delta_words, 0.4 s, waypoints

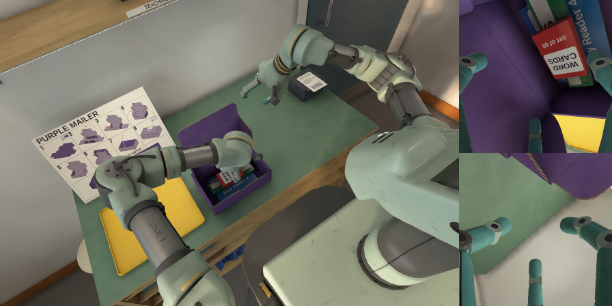R 15 557 615, -48 83 30, -69 -56 45, 66, tips 0 -41 147, 36 21 147, -36 21 147. L -109 729 465, -25 88 40, 46 48 -75, 124, tips 0 72 147, 59 -35 147, -59 -35 147. Base. Camera 1670, -11 82 57, 99 13 0

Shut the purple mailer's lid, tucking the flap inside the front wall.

R left 85 up 35 away 18 tipnear 7 cw 14 tipright 9 open 1t500500500i501500500m500500500 L up 26 away 1 tipaway 23 tipleft 14 open 18t500509500i511494499m489494499 B500500500
